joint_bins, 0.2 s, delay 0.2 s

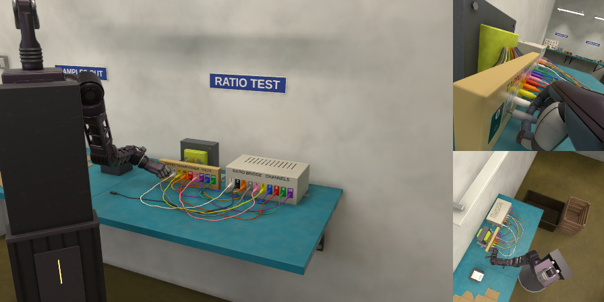R joints 20 6 36 59 -65 -76 128, 365 -503 38, 14 -50 -86, -77 -60 23, 1, tips 15 28 90, 16 47 91, 6 37 54, -9 36 48, -18 35 44. Torso joints 808. Base. Camera -1385 -18 724, 87 -40 -30, -42 -91 0

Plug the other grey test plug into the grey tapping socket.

130 130 128 123 128 129 129 0 129 133 125 129 124 125 128 128 127 128 128 128 128 129 128 128 128 128 128
